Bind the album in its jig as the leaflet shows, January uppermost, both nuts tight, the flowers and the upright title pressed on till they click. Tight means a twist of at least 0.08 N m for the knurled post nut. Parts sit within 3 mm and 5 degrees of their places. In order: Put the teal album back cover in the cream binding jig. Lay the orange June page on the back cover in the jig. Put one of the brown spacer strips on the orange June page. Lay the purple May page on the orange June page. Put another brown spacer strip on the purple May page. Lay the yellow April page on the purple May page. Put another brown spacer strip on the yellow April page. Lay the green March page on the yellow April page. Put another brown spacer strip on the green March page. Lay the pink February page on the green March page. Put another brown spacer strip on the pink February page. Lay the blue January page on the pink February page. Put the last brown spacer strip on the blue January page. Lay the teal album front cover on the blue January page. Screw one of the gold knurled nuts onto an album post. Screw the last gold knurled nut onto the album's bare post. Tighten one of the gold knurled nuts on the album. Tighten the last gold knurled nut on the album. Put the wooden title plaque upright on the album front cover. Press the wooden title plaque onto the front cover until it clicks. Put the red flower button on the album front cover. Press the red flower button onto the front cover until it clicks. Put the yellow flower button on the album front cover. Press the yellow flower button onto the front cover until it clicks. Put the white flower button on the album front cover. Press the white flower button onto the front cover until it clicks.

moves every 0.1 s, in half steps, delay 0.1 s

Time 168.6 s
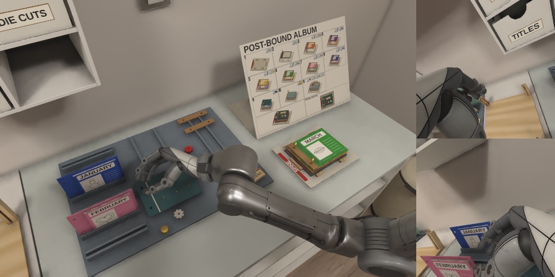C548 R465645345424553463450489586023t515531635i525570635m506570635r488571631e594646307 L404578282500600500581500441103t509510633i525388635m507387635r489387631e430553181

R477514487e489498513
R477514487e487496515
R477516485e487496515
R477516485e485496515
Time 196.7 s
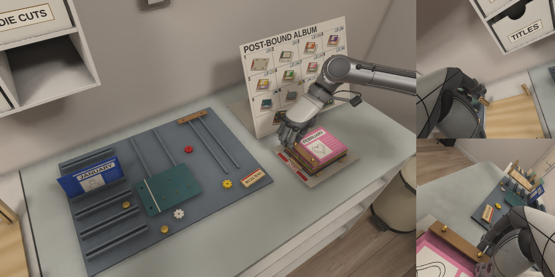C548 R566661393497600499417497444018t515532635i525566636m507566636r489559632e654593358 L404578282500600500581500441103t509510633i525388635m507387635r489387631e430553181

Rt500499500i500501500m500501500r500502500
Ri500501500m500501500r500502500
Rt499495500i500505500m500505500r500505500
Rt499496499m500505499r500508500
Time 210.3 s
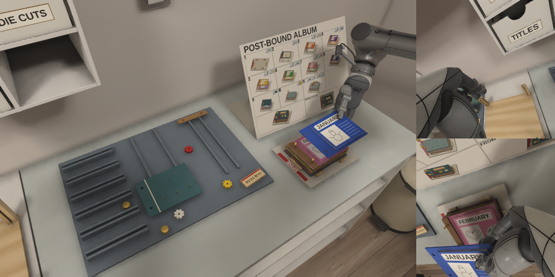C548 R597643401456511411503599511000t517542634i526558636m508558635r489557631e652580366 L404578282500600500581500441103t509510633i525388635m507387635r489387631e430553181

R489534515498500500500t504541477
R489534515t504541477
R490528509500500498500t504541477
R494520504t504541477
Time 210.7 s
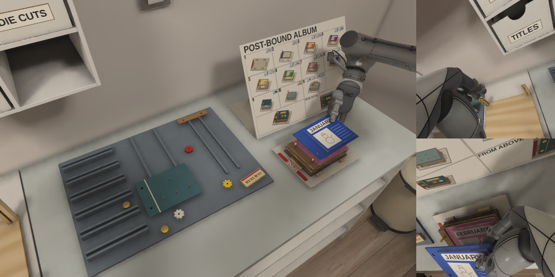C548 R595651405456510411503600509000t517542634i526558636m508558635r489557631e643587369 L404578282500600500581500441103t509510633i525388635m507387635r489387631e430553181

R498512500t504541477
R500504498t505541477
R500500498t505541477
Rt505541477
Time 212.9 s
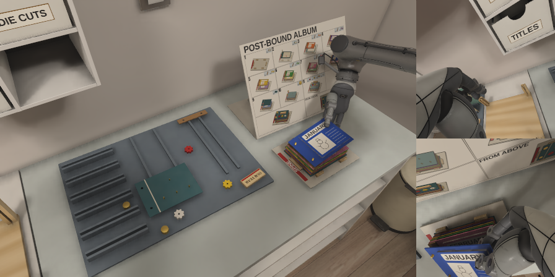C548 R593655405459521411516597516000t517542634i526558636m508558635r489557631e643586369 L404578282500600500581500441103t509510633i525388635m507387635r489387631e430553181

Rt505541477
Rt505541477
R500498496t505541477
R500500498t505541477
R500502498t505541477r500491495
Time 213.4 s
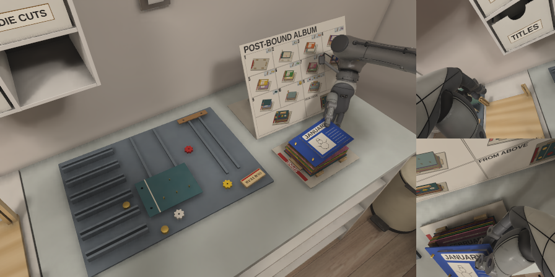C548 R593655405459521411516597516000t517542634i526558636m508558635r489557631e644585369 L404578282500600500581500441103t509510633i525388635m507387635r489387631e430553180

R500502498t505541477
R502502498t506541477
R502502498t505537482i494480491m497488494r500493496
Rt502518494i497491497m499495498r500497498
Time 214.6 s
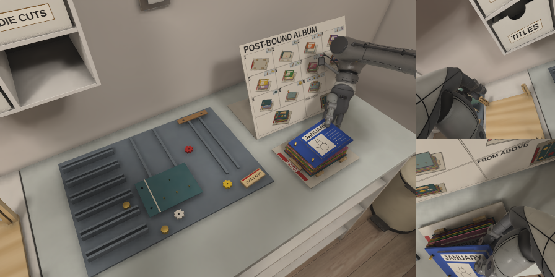C548 R594656405459521411517597516007t516537634i526561636m508559635r489561631e643586369 L404578282500600500581500441103t509510633i525388635m507387635r489387631e430553181

Rt500500499m499511502
Rt500502500i499500500m499511503
Rm499511503
Rm499512504
R502502496
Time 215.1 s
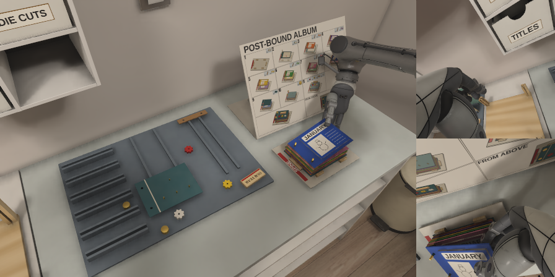C548 R593656405459522411517597516013t516535634i525566635m506562633r488566631e643586369 L404578282500600500581500441103t509510633i525388635m507387635r489387631e430553181

R504502498m500512505
R506502498m500512505
R510502501498500502500m500512504
R514502505m501512504
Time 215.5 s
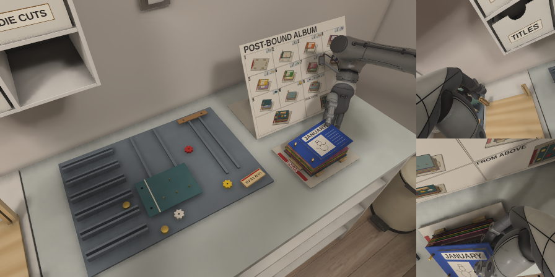C548 R594656406459522411517597516014t516536635i525566635m505565635r488566631e643586370 L404578282500600500581500441103t509510633i525388635m507387635r489387631e430553181

R521500509m501509502
R529500512m501508502
R531496514500500500500m501497499
R535492516m500492498
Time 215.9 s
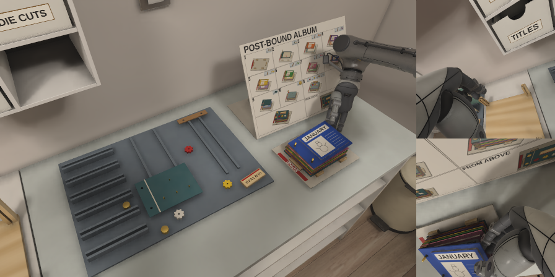C548 R598656408459520411516598515019t516535635i525566635m506575638r488566631e641586370 L404578282500600500581500441103t509510633i525388635m507387635r489387631e430553181

R533480510m500492498
R526468503502500500500t500499500r500501500
R508460494508496498500t499496500i500504500m500502499r500504500
R483456483514494497500t499493500i500507500m500506500r500507500
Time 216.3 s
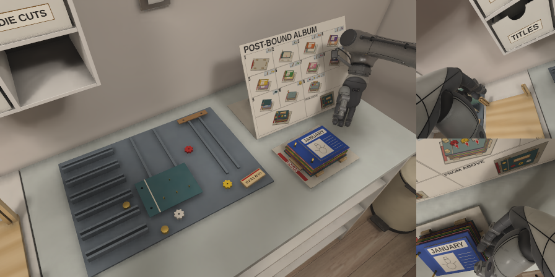C548 R605653411459521411516597516015t516535635i525566635m507567636r488566631e642584371 L404578282500600500581500441103t509510633i525388635m507387635r489387631e430553180

R451462475522490495500m500506500
R422472470530488492500
R400484467538484492500
R386492464542482492500
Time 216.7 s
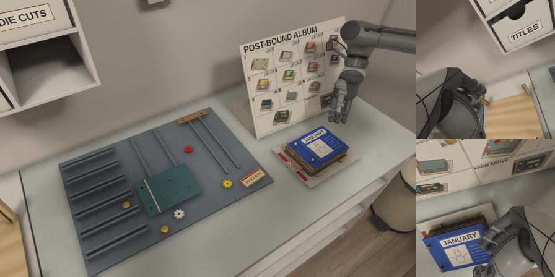C548 R596646407467537413519593532028t515529635i525573635m507573636r488573631e651575369 L404578282500600500581500441103t509510633i525388635m507387635r489387631e430553180

R378494465544482492500
R378496463544482492500
R378498463546482491500
R378498463546482491500
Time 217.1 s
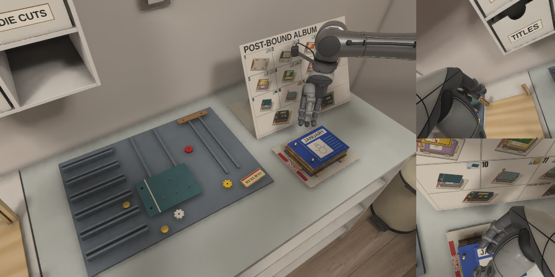C548 R571646400483565426518576563029t515528635i525573636m507573636r488573631e648574371 L404578282500600500581500441103t509510633i525388635m507387635r489387631e430553181

R380498463544482494500
R380500463544482494500
R384502472544480494500
R389506490540478496500
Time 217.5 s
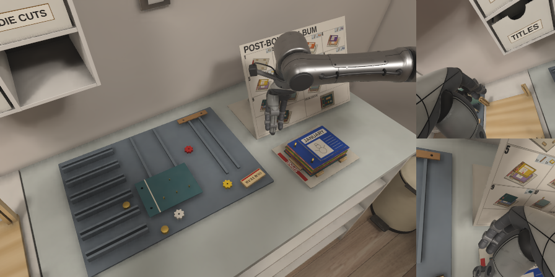C548 R545647394497587451511549586029t515528635i525573636m507573636r488573631e631584376 L404578282500600500581500441103t509510633i525388635m507387635r489387631e430553181

R401512516534474500500
R414516543528472502500
R428520568522468507500
R435524586519466509500
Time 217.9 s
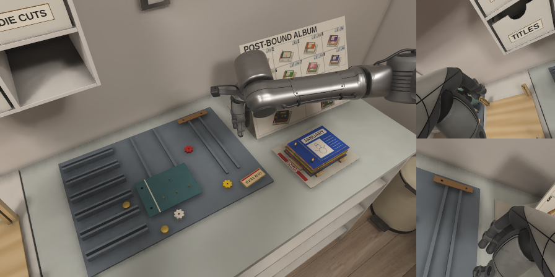C548 R523650398506597475494525597029t515528635i525573635m507573636r488573631e612592378 L404578282500600500581500441103t509510633i525388635m507387635r489387631e430553181

R439526594519466509500e456502504
R441526595519466511500e456500504
R445524591519468511500
R452520581517470509500
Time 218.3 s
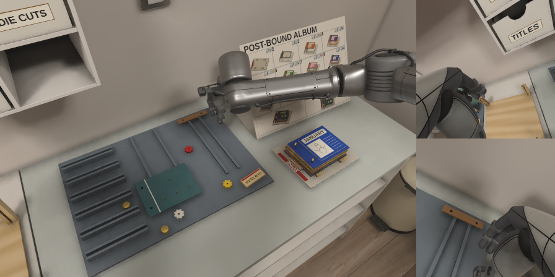C548 R508656418505599489468512594029t515528635i525573635m507573636r488573631e602592380 L404578282500600500581500441103t509510633i525388635m507387635r489387631e430553180

R463514564512476507500
R474510545510484507500
R488506529508492506500
R497504514504496504500
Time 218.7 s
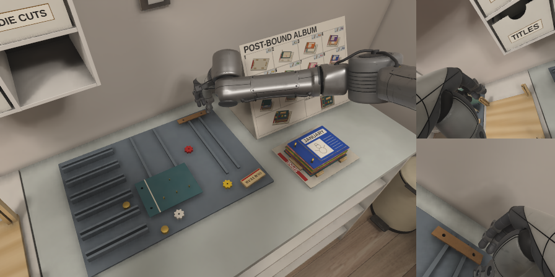C548 R499659433502600498451503587029t515528635i525573636m507573636r488573631e594593379 L404578282500600500581500441103t509510633i525388635m507387635r489387631e430553180

R500500506
hold
hold
hold
hold
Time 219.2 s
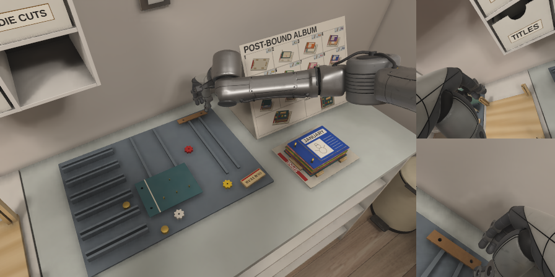C548 R498660435500600500449500586029t515528635i525573635m507573636r488573631e593594379 L404578282500600500581500441103t509510633i525388635m507387635r489387631e430553180

hold
R504498500
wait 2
R500500498
R500504500
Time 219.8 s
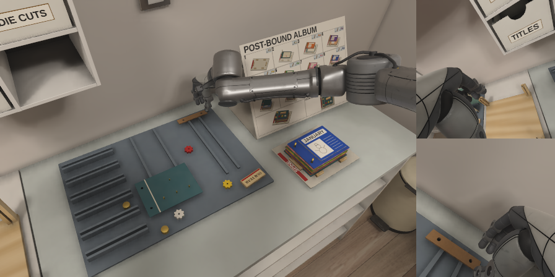C548 R498660435500600500449500586029t515528635i525573635m507573636r488573631e593594379 L404578282500600500581500441103t509510633i525388635m507387635r489387631e430553180

R500508502
R500512504
R500514502
R500516500
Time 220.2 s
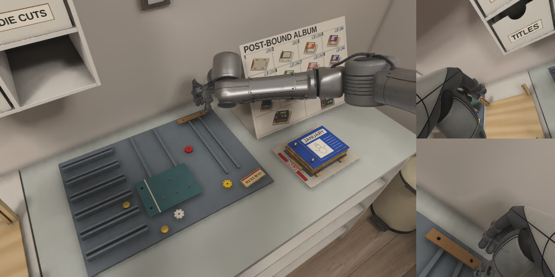C548 R498662436500600500449500586029t515528635i525573635m507573636r488573631e592595379 L404578282500600500581500441103t509510633i525388635m507387635r489387631e430553180

R500518498502498500500
R502518498
R502514498
R502510498
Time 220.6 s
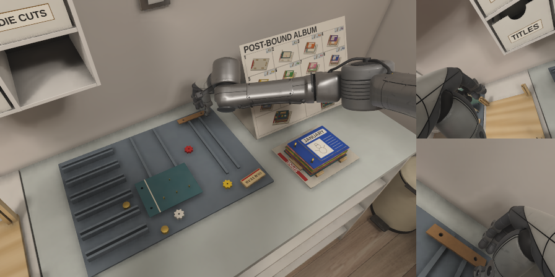C548 R498667436500600500448500586029t515528635i525573635m507573636r488573631e591597377 L404578282500600500581500441103t509510633i525388635m507387635r489387631e430553180

R502506498
R502504498
hold
hold
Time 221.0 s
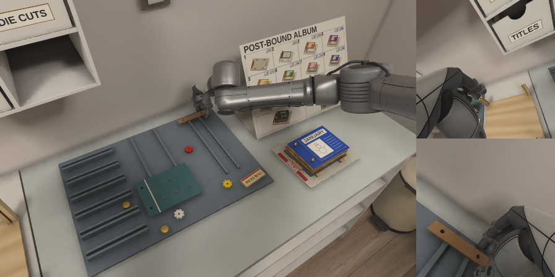C548 R498669436500600500448500586029t515528635i525573635m507573636r488573631e590598377 L404578282500600500581500441103t509510633i525388635m507387635r489387631e430553180

Rt501505500i500496500m500496500r500497500
Rt501506500i500495500m500494500r500496500
Rt501507500i500495500m500494500r500496500
Rt501506500i500495500m500494500r500496500
Rt501506500i500495500m500494500r500496500
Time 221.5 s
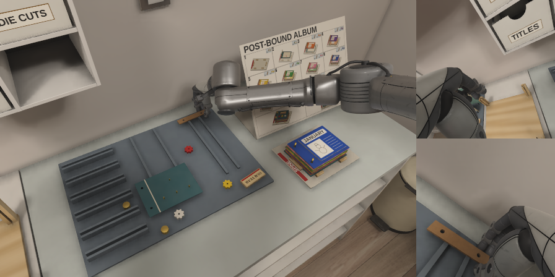C548 R498669436500600500448500586020t516532635i525568636m507568636r488570631e590598377 L404578282500600500581500441103t509510633i525388635m507387635r489387631e430553180

Rt500502499m500499499r500496500
Rt501507498i500498499m500498498r500494500
Rt501511497i499497498m500497498r500495500
Rt501511497r500496500
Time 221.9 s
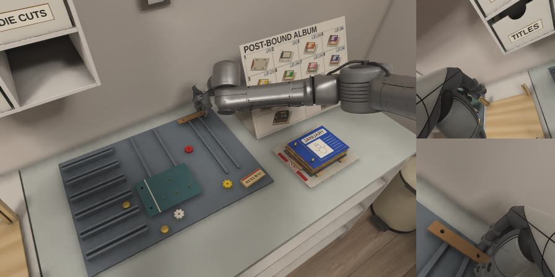C548 R498669436500600500448500586017t516533635i525566636m507566636r488564631e590598377 L404578282500600500581500441103t509510633i525388635m507387635r489387631e430553180

R500496498t501510497i500496499
R500492498t501509498
R500484500t501509498
R502474500e500484508
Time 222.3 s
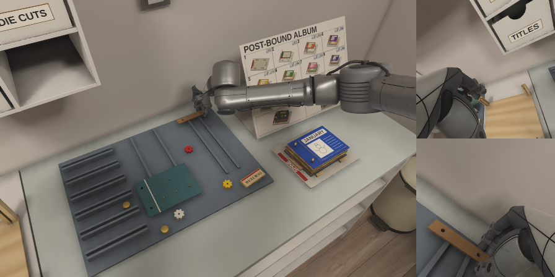C548 R498668436500600500448500586016t516535634i525567636m507567636r489560631e590598377 L404578282500600500581500441103t509510633i525388635m507387635r489387631e430553180

R502466498
R502466498
R502472498
R502480498
